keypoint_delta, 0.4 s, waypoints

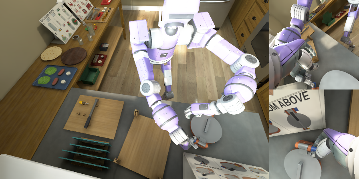R 307 850 175, 81 47 37, -28 85 -45, 11, tips 14 29 124, 15 66 125, 6 45 62, -10 43 55. L 293 732 295, -3 100 -4, 96 2 -27, 31, tips 15 -24 124, 21 -70 125, 4 -70 126, -12 -70 122. Base. Camera 1654, -6 83 55, 100 7 0

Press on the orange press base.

R500500500505489507497513494t501492500i501512500m500500507r500497508 L500500500505500499496500501t500500500m500500500r500500500 B500500500
